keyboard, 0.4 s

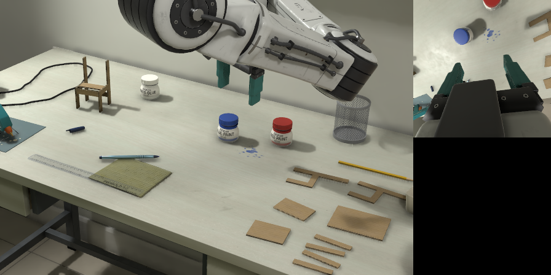R 83 613 1398, 1 98 20, 71 13 -69, 83. Camera 783, 1 47 89, 100 -2 0

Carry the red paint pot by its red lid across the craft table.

> d79 f35 w24 i10 q14 l13 x9
